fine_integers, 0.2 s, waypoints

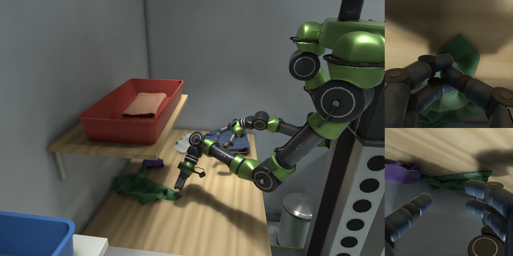R 419 -235 169, 69 32 -65, -55 81 -20, 35, tips 0 -26 145, 12 25 146, -12 25 147. L 590 -6 49, 37 -1 -93, 5 100 1, 0, tips 0 0 140, 12 -4 146, -12 7 141. Base. Camera 392 937 806, 13 -89 -43, -99 -14 0
41916,-23487,16900,-7708,21408,874,3461,0,-2642,14533,1152,2513,14627,-1152,2546,14650,59024,-584,4855,666,27650,-45,0,0,-7,13955,1151,-389,14590,-1151,659,14119,0,0,0

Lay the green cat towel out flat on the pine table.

41919,-23483,16950,-7706,21405,871,3500,0,-2628,14543,1151,2544,14635,-1152,2580,14663,59123,-488,5030,858,27792,-40,0,0,1094,14306,1152,-1200,14796,-1152,-991,14769,-8,-2,0
